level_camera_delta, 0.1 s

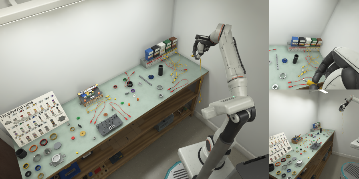R 356 737 993, -22 97 1, 6 0 100, 0, tips 25 54 155, 26 80 156, 10 64 89, -15 61 79, -31 59 72. Base. Camera 2110, -5 72 69, 100 7 0

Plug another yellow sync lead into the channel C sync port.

R500486500t501505498i501495498m500500500r500500500l501499501 B500500500
